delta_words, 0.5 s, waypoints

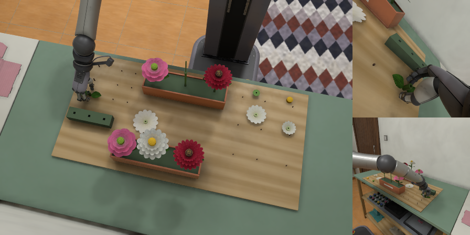R -337 1053 457, 1 100 0, -39 1 -92, 29, tips 13 19 105, 20 60 105, 5 60 105, -8 34 55. Base. Camera 1859, -1 95 32, 100 1 0

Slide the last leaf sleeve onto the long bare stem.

R right 0 tipaway 0 close 19t499510500i500491501m500490500r500500500
